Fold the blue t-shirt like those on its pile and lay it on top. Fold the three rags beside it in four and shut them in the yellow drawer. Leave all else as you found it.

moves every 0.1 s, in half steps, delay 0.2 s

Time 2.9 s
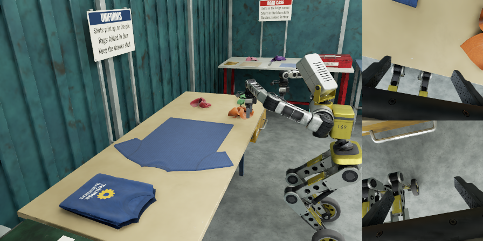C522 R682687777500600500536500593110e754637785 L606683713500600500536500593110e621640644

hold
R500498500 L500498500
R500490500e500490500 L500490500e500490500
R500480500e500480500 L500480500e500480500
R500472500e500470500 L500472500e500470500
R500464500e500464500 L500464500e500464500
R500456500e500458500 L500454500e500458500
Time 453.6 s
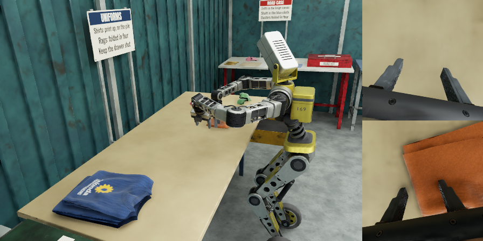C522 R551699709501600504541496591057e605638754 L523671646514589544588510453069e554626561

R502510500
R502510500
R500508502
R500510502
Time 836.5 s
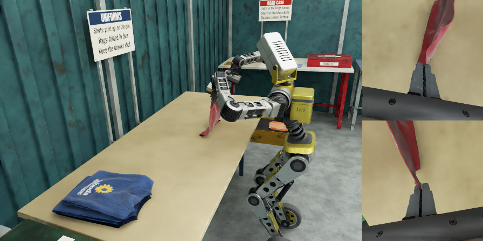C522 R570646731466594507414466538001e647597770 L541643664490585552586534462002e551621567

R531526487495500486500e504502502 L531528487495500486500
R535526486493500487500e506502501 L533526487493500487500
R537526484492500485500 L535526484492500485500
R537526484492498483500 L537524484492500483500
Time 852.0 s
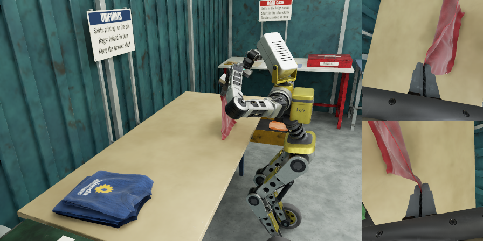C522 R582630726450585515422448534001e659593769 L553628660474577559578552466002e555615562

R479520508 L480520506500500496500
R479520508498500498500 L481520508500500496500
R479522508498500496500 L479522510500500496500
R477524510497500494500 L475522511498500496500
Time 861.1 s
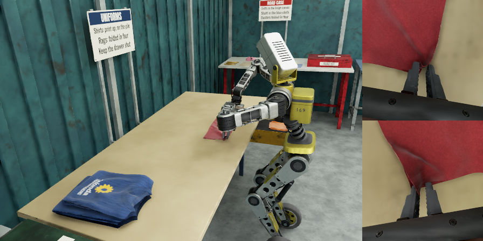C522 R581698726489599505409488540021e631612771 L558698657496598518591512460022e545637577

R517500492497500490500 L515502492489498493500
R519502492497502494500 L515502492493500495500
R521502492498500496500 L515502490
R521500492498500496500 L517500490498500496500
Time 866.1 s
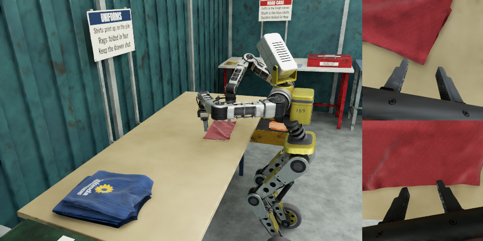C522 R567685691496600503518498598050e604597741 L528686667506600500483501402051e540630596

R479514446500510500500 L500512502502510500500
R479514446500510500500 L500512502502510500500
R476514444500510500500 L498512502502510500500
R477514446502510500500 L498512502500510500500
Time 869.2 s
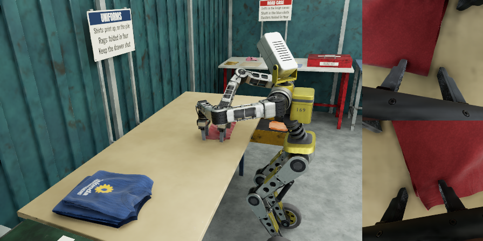C522 R553701658497600505538496592056e588615711 L527701668506600502463504407057e541638597

R498510502
R498510502502500500496 L500512500502500498496
L500512502
R501510506502500500496 L503510506502502498496
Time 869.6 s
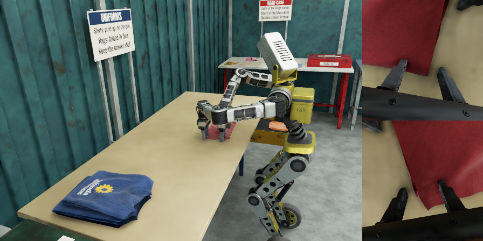C522 R553701658497600505538497593053e588615712 L527701667505600501463503407053e541638597

hold
R501508508502500500497 L505510510504500498496
R503508510
R503510510502500500496 L505510510502502498496
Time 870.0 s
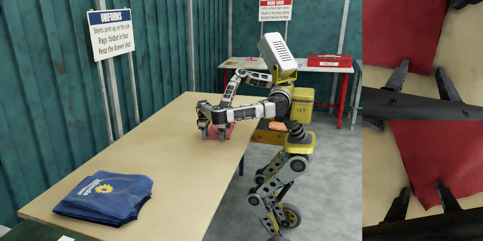C522 R553701658497600505538496593046e588615712 L527701668505600501463503407047e541638597

L505510512
R503510510500500498496 L505510510502502498496
L505510508
R501508508500500500497 L505510508502500498496
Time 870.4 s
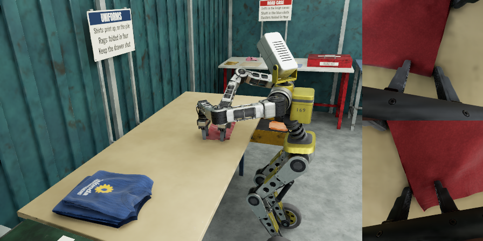C522 R554701659497600506538496593038e588614712 L527701669505600501463503407039e540638598

R501510508 L505510510
R501510506500500500497 L505510508502500498496
R503510508 L505510508
R501510506500500500497 L505510508500502498497
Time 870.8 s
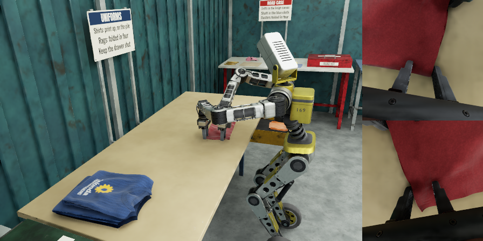C522 R554701660497600506538496593032e588614713 L528701669505600502463504407032e540638599

R501510508
R501510508500500500497 L505510506500500498497
R503510508 L504512504
R503510506500500500497 L504512504500500498496
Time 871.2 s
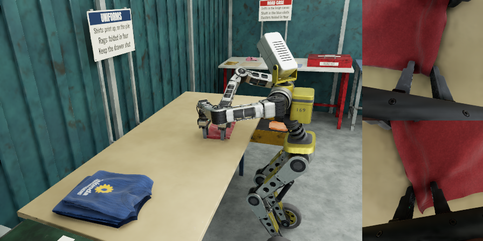C522 R554701661497600506538496593026e588614714 L528701671506600502463504407026e540638599

R503510508 L504510504
R501510506500500500496 L502510504500500498497
R501510508 L502510504
R503510508500500500496 L502512504498500498497
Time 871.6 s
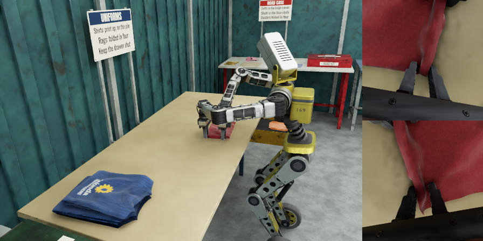C522 R555701662497600506538496593020e588614715 L529701671506600503463505407019e540638600

L502512504
R503510506500500500496 L502512504498500500497
R503510508 L502510504
R503510508500500498496 L502510504500502498496
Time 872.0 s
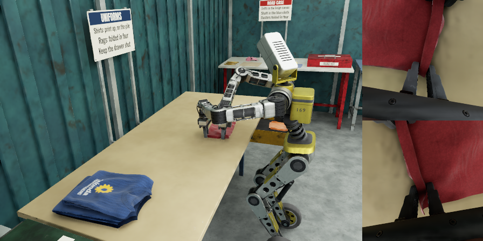C522 R555701663496600506538496593014e589613715 L529701672506600503463505407013e540638601

L502510504
R503510506502500498493 L502512504500500498494
R503510510502500500493 L503510506498500500494
R503510510500500500495 L503510508498500500495
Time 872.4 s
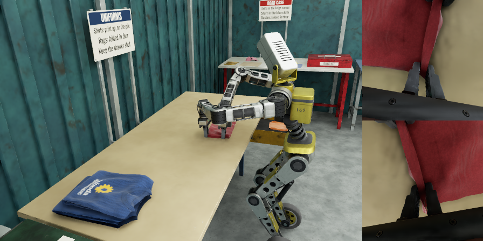C522 R555701663497600506537496593010e589613716 L529701673506600503463505407009e540638601

R503510508500502500495 L503512506500500500495
R503510506500500498495 L502512502500500498500
hold
hold
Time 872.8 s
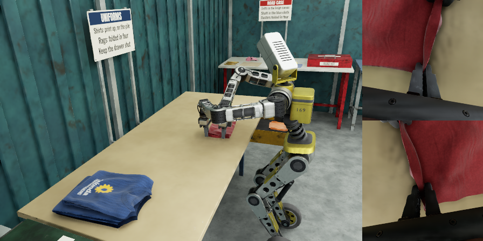C522 R555701664496600506538496593010e589613717 L530701674506600503463505407003e540638602

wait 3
R503498508502500500500 L502498504
R505484512 L505484510498500498500
R505472512 L505472514
R505466512 L505468514
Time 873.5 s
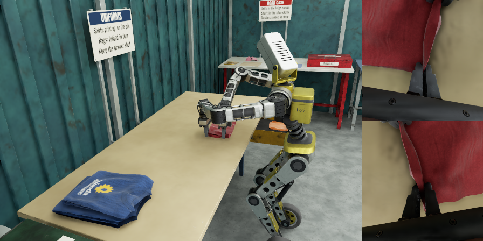C522 R556700665497600506537496593010e590612718 L530700674507600502463505407003e540638603

R505470512 L505472514
R505476514 L505474514
R507478513 L505476514
R507478513 L505478514
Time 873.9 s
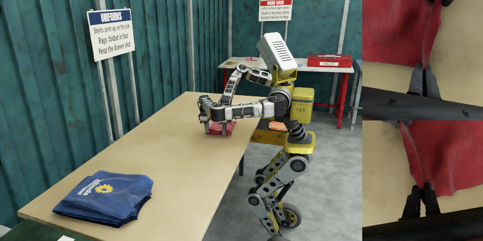C522 R557693668497600506537496593010e591608722 L531694677507600502463504407003e540635606

R505478514 L506478516
R505480512 L505480514
R503488508 L503488508
hold
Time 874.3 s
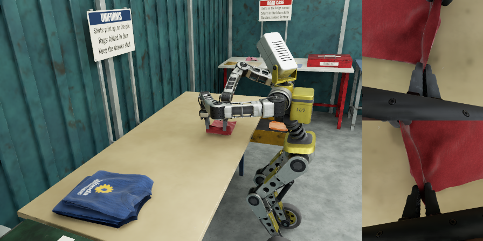C522 R558689671497600506537496593010e593605725 L532689680507600502463504407003e540633608

R500500500 L500500500
hold
R502498502 L500498502
R505490512 L503490512
R508480521e514480515 L508480523
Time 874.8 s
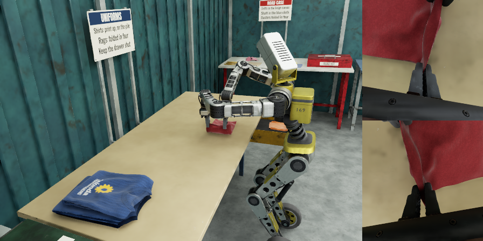C522 R559687671497600506537495593010e594605726 L533687681507600502463504407003e540633609

R511474527 L511474531
R511474527 L511474531
R511476527 L511476529500498500500
R511476527 L511478529
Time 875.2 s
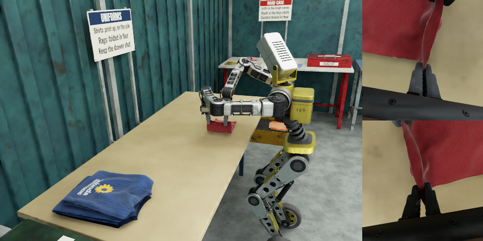C522 R561682677497600506537496593010e597600730 L535682687507600502463504407003e541631614

R511482529502502498500 L511482531e505486532
R511490533 L511488531e507484527
R513496533 L511494531
R513496533 L511496533
